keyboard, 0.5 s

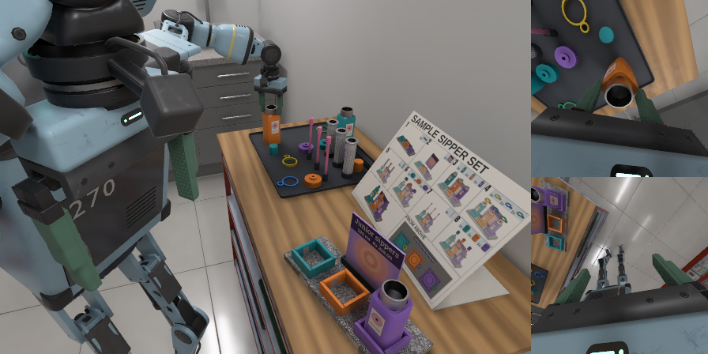R -112 200 219, 0 100 0, -47 0 -88, 110. L 9 517 1176, 1 100 -1, -88 1 48, 60. Base. Camera 658, -1 57 82, 100 2 0

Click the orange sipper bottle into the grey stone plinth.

L> x27
